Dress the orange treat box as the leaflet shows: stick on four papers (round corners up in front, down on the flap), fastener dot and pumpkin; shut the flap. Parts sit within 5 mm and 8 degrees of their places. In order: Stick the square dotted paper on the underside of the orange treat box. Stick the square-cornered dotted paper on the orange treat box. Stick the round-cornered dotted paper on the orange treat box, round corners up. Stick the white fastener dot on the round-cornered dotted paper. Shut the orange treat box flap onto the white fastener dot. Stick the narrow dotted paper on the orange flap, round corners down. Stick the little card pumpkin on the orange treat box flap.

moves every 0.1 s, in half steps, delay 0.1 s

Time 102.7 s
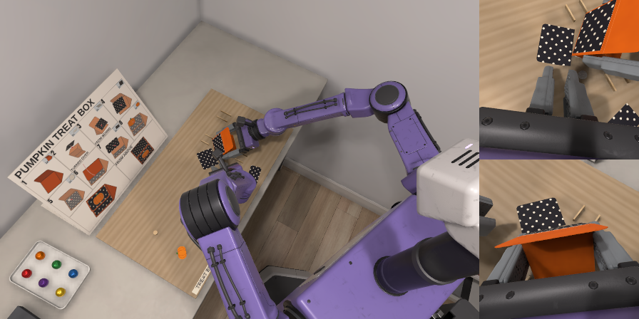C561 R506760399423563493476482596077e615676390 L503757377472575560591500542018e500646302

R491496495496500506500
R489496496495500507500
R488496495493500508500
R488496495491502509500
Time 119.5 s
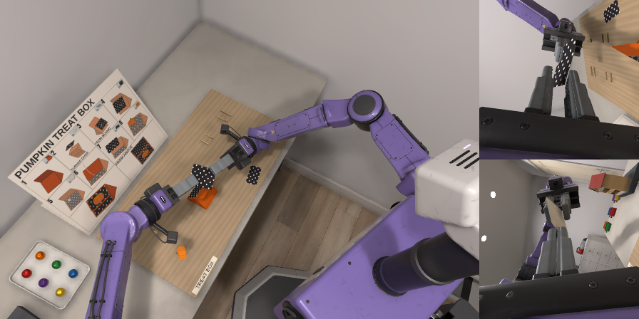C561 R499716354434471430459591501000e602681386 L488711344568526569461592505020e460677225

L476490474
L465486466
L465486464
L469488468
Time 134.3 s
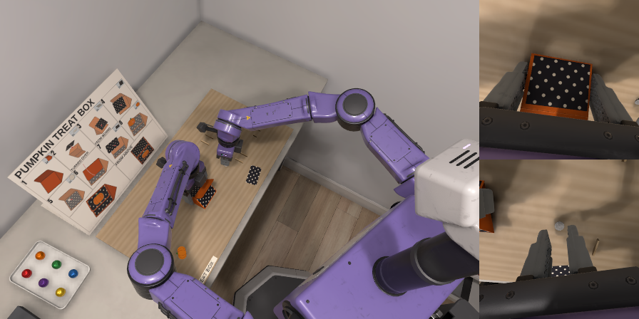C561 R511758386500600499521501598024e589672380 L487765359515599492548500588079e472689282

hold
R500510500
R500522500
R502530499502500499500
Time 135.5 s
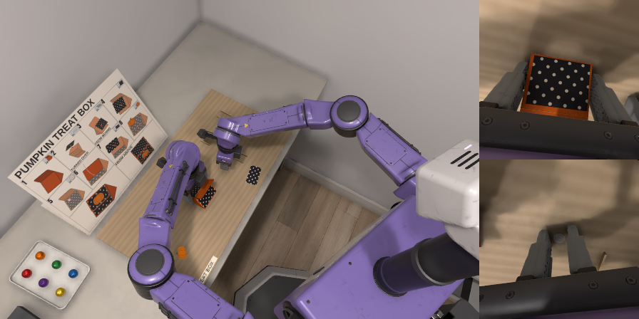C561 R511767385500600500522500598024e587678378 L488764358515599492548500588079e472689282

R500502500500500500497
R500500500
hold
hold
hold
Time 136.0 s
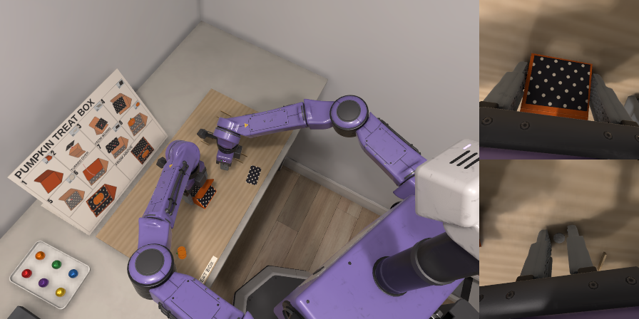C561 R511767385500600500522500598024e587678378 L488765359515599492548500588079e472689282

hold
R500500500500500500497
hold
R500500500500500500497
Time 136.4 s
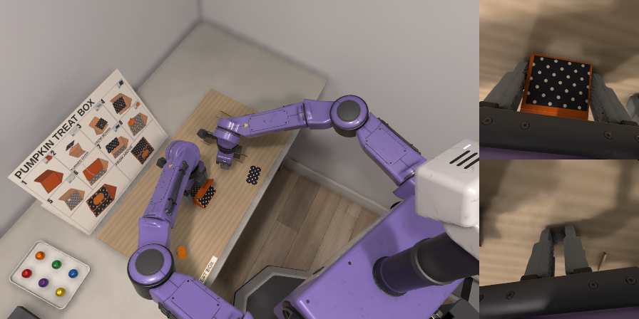C561 R511767385500600500522500598018e587678378 L487765359515599492548500588079e472689282

hold
R500500500500500500497
hold
hold
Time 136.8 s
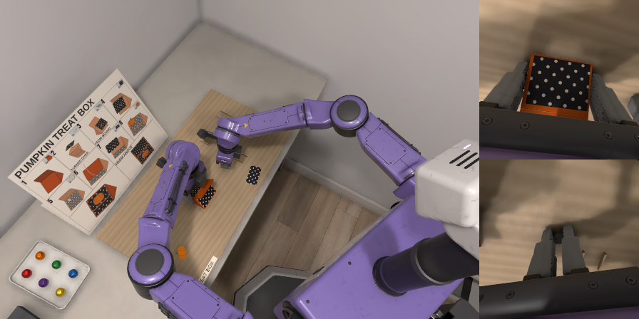C561 R511767386500600500522500598014e587678378 L488765359515599492548500588079e472689282

R500490500500500500495
R500480500
R501462497501500502500
R500450491503500505500
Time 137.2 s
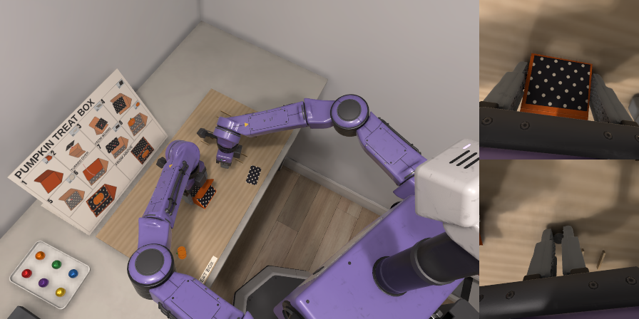C561 R511766386500600500522500598014e587677379 L487765359515599492548500588079e472689282

R497452479504504513500
R495464467509506522500
R494478456512510530500
R493486450512510534500
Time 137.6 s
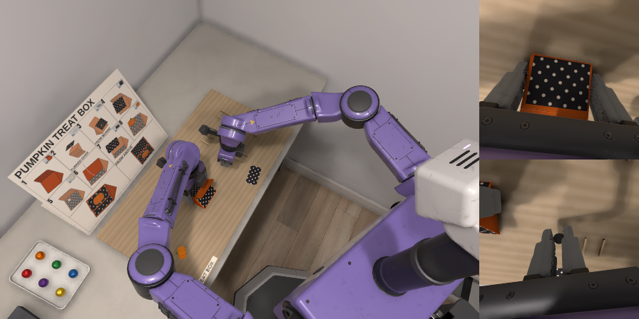C561 R510757382492600504524498597014e592671382 L487765359515599492548500588079e472689282

R492488446513512536500
R493490444513510536500
R493488444513510536500
R493488444513510536500
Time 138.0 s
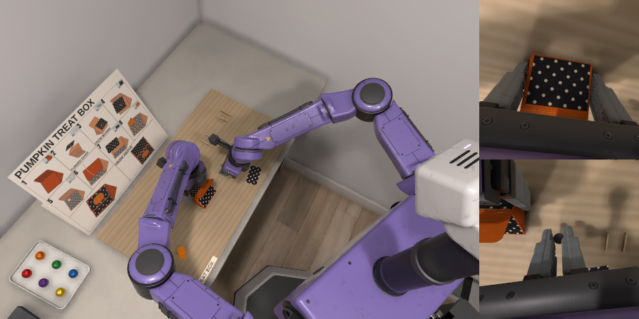C561 R509755372471595514531496595014e598667385 L488765359515599492548500588079e472689282

R493488445513512536500
R493490445514512538500
R493488445514512538500
R493486445514510538500
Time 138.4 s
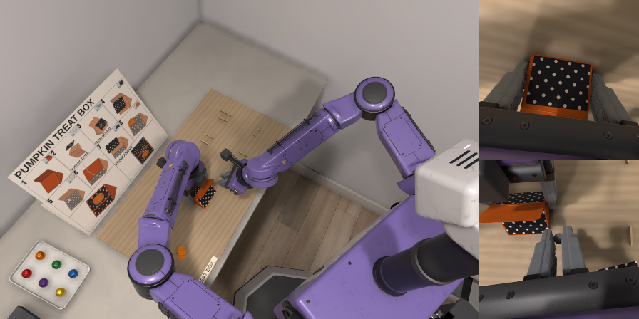C561 R508753362451584525539496592014e599667385 L488765359515599492548500588079e472689282

R493484445514512538500
R492488448513510536500
R482498462510508531500
R470512484507506523500
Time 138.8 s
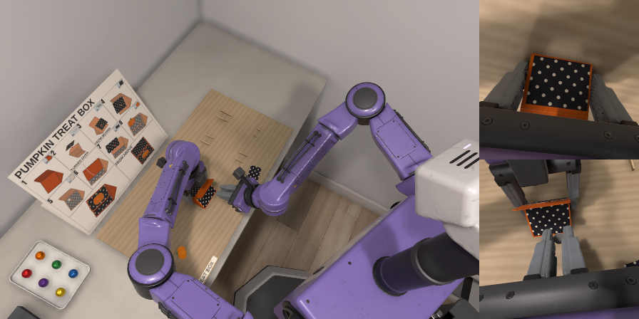C561 R507750352435567535546498589014e594671383 L488765359515599492548500588079e472689282

R464524504
R465528515
R476518514
hold
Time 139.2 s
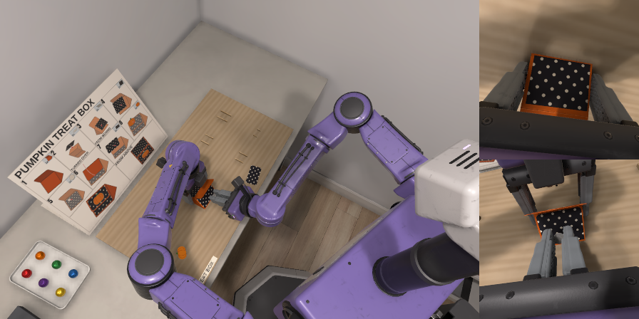C561 R501754351430559539549500587014e589677380 L487765359515599492548500588079e472689282

hold
R502500499
hold
R501502502
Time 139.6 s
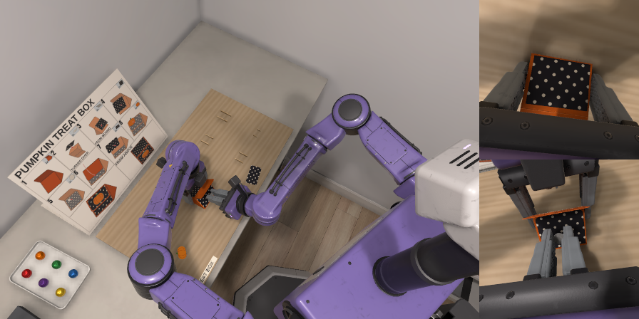C561 R499755352429559539549500587014e589678380 L488765359515599492548500588079e472689282

R494506505
R487512511
R484516512
R484516512
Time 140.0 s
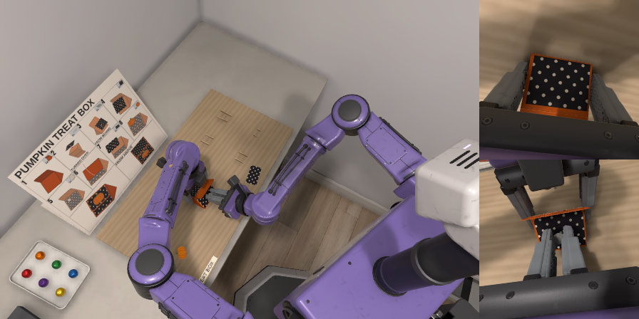C561 R498756353430559539549500587014e589678380 L488765359515599492548500588079e472689282

R486512511
R488510508
R491508504
R495506503
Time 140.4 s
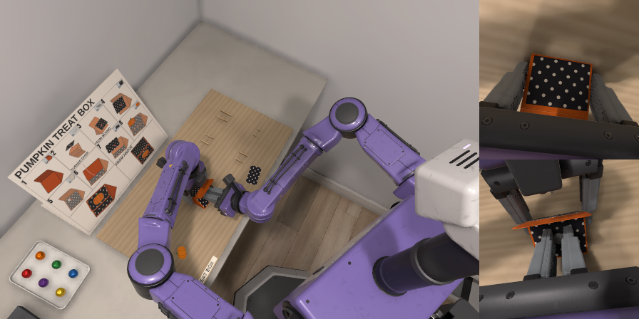C561 R495759355429559539549500587014e588681379 L488765359515599492548500588079e472689282

R495504504
R495504503
R495504503503500501500
R495504504
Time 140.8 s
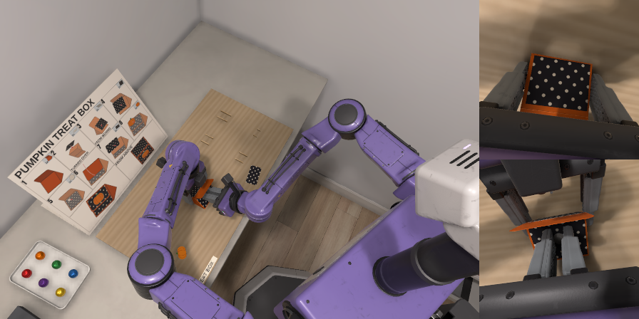C561 R494759355429559539548500587014e588681379 L487765359515599492548500588079e472689282

R495506504
hold
R495506504500502500500
hold
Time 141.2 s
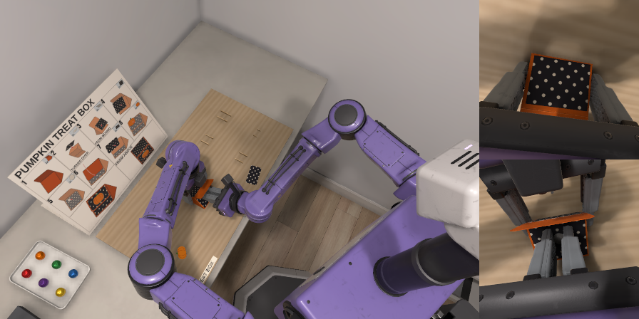C561 R494759355429559539548500588014e587682378 L487765359514599492548500588079e472689282

hold
R497504504500500500490
R498502501500500500510
hold
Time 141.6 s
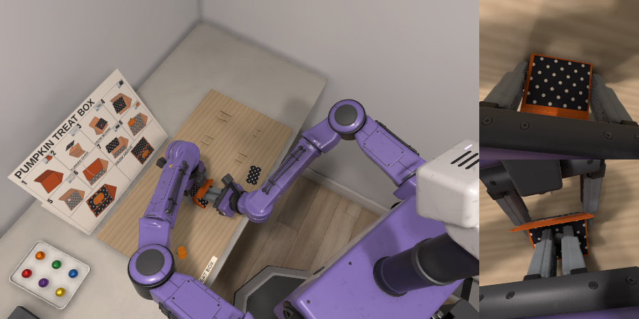C561 R494760355429559539549500587013e587682378 L487765359515599492548500588079e472689282

hold
R499500498
hold
hold
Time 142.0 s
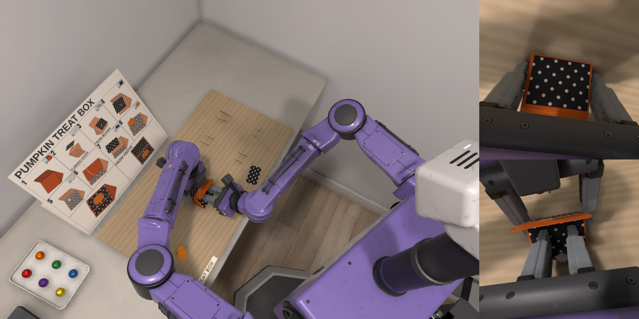C561 R494760355429559539549500587023e588682379 L487765359515599492548500588079e472689282

hold
R505496497
R513490494
R524478486
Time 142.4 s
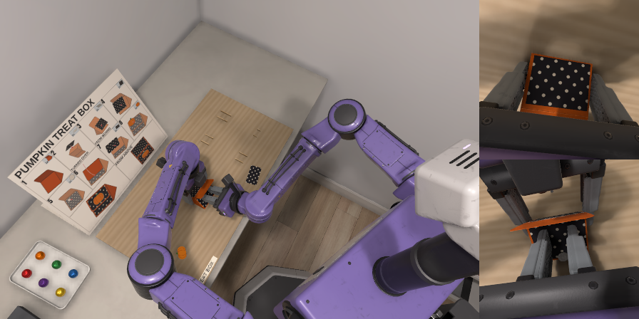C561 R495759355429559539549500587024e588681379 L487765359515599492548500588079e472689282

R537470480
R541464475
R540466478
R526478485
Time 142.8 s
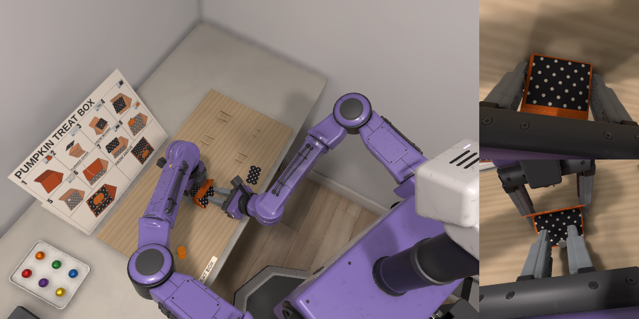C561 R502754351429559539549500587024e590677380 L488765359515599492548500588079e472689282

hold
hold
hold
hold
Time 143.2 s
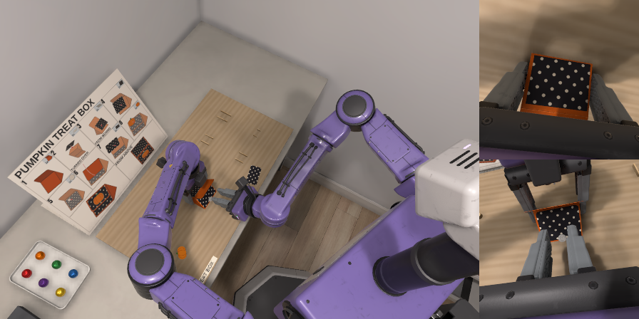C561 R504752350429559539549500587024e591675381 L488765359515599492548500588079e472689282

R498510501 L502500499
R493522504499500498500 L504500498
R488536508 L504500498
R486544509 L504500498
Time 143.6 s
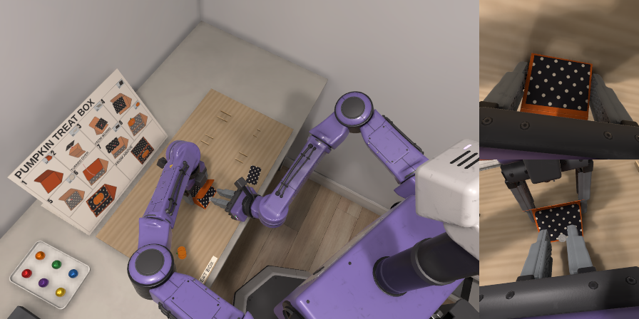C561 R503754350430559539549500587024e590676381 L488765358515599492548500588079e472689282

R488542508499500498500
R492536506 L504500498
R495520504
hold
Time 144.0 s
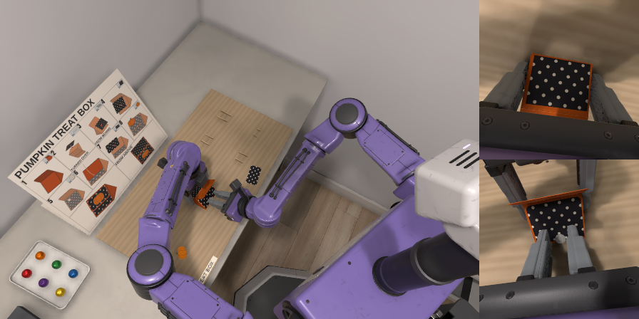C561 R501762352430560539549500587024e589681379 L488765358515599492548500588079e472689282

hold
R500500500
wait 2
R495504503499500498500
R492508506498500496500
R490510507498500496500
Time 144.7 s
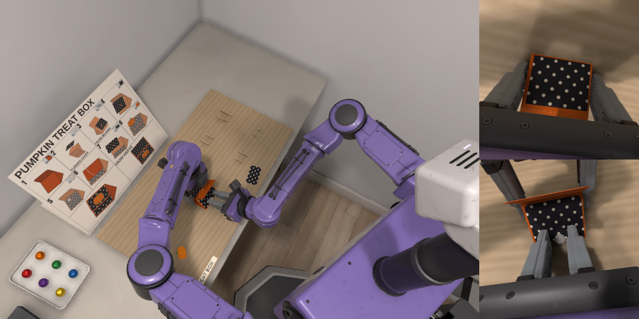C561 R500762352430560539549500587024e589682379 L488765358515599492548500588079e472689282

R492508506
R493506504
R495504503
hold
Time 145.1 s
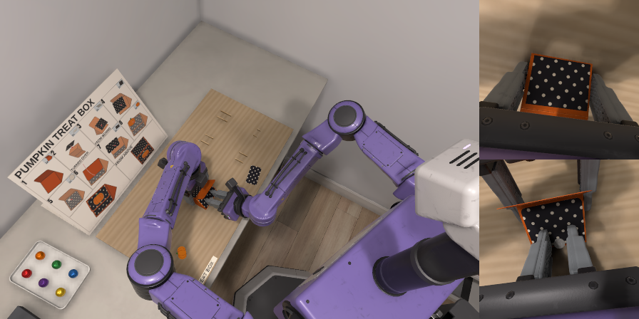C561 R499764353431562539549500587023e588683379 L488765358515599492548500588079e472689282

hold
hold
R498504501500500500497
hold
R499502503499500498497
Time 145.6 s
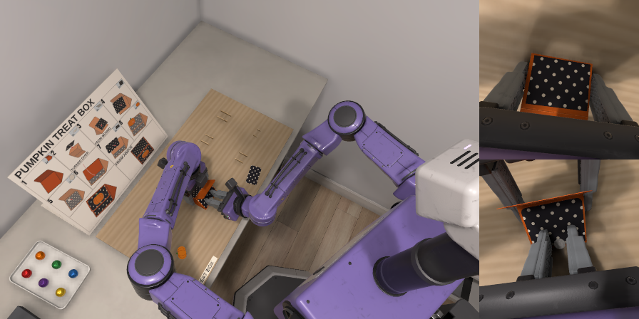C561 R498764353431561538549500587020e588683379 L488765358515599492548500588079e472689282

hold
R499502503501502497497
R499502503502502499500
R497502504500500500497
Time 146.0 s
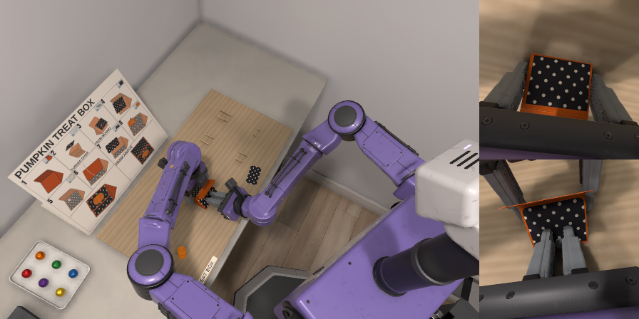C561 R498764353431562538548500587015e588683379 L488765358515599492548500588079e472689282

R497502504500500500500
hold
hold
hold
hold
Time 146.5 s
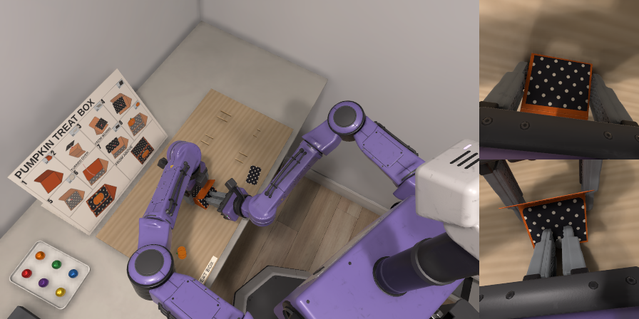C561 R498764353431562538549500587014e588683379 L488765358515599492548500588079e472689282

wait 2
R501500502
R504496500
R504488498501500502500
R500480500
R491474504502500504500
R484472508502500504497
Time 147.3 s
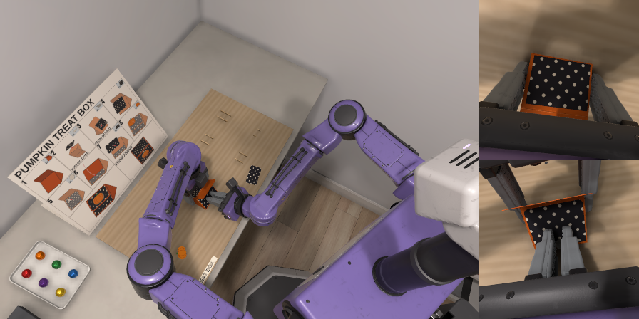C561 R499762353431561538549500587012e588682379 L488765358515599492548500588079e472689282

R482474509503500505500
R486480507502500504497
R492490506
hold
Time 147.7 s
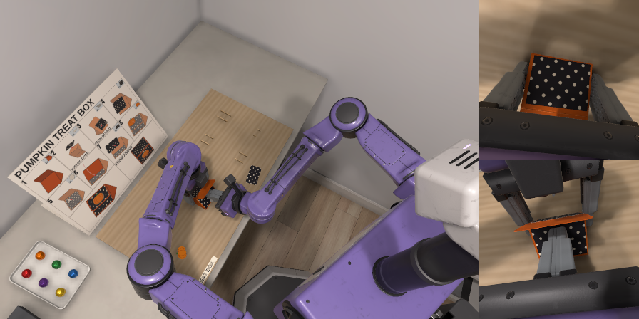C561 R496758354429559539549500587000e588680379 L489765358515599492548500588079e472689282

R500500500
R500500500500500500524
R505500497
R513500494
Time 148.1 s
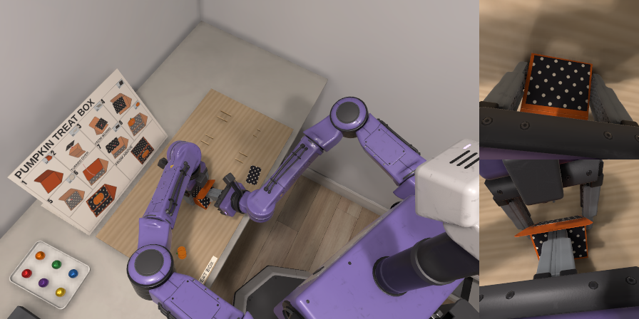C561 R495757355429559539549500587010e588680379 L489765358515599492548500588079e472689282

R522504487
R528510484
R527514482
R522514487
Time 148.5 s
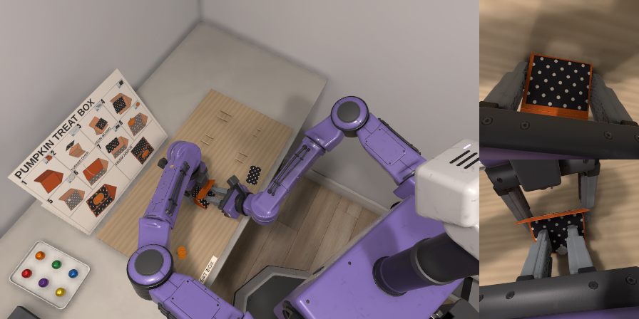C561 R499758353429559539549500587024e589680380 L488765358515599492548500588079e472689282

R515510490
R509506496
hold
hold
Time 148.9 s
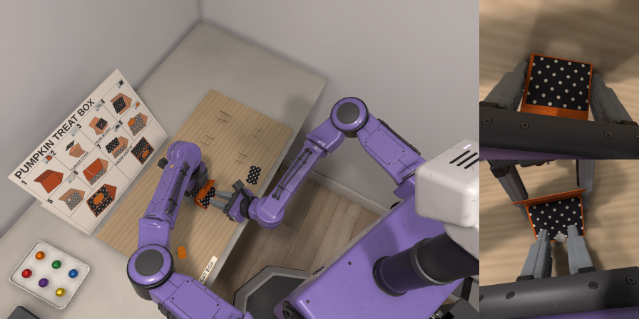C561 R502760351429559539549500587024e589681380 L488765358515599492548500588079e472689282

hold
R493508504
R486516509
R483520511
R485516510
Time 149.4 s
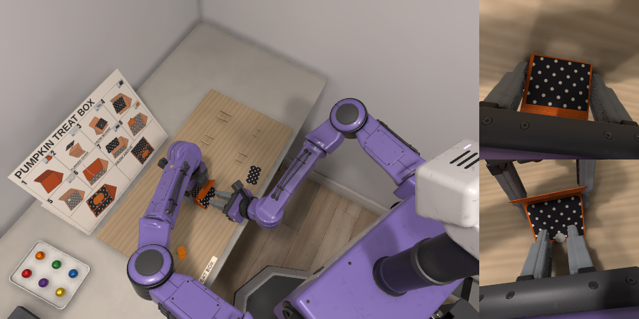C561 R501761352429559539549500587024e589682379 L488765358515599492548500588079e472689282

R487510506
R491506504
R495504503
R496504502
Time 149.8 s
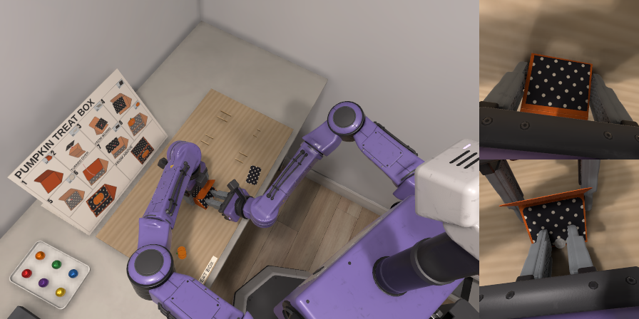C561 R499764353429559539549500587024e588684379 L488765358515599492548500588079e472689282

R497504504
hold
hold
R497504504500500500497
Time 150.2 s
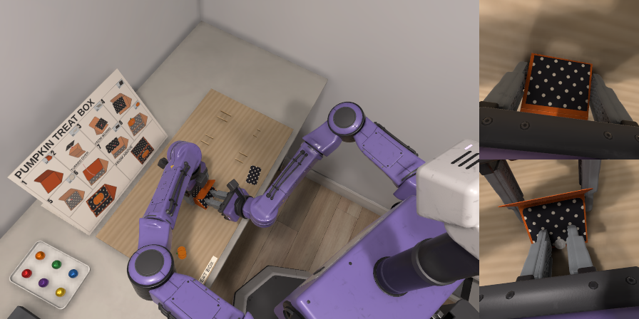C561 R498764353429559539548500587024e588684379 L488764358515599492548500588079e472689282

hold
hold
R497502504500500500497
hold
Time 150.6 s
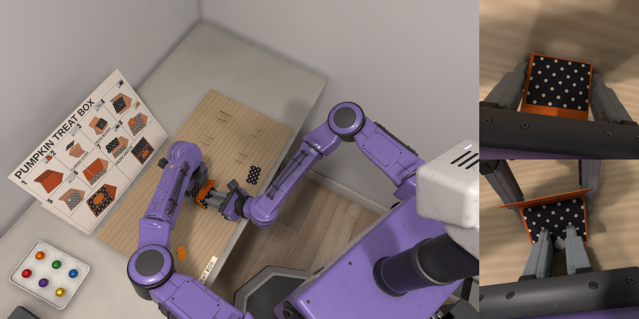C561 R498764353429559539548500588021e588684379 L488764358515599492548500588079e472689282

R497502504500502500497
hold
R499502503500500500497
hold
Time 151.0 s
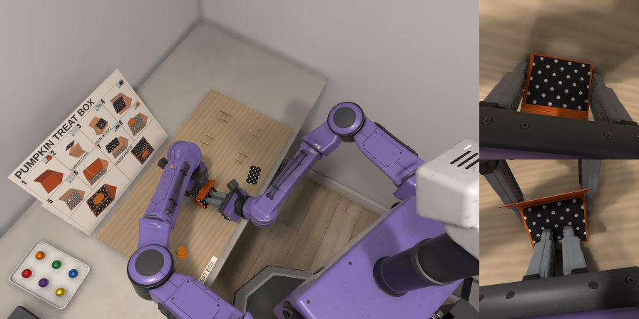C561 R498764353429559539549501587015e588684379 L488764358515599492548500588079e472689282

hold
hold
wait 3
R503498501
R506494499
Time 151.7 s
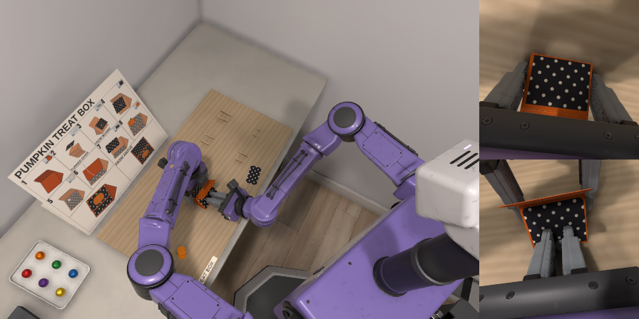C561 R498764353429559539548501588014e588684379 L488764358515599492548500588079e472689282

R507488496
R508482494
R505476496 L500498500
R501474497499500498500 L500496500500500500500
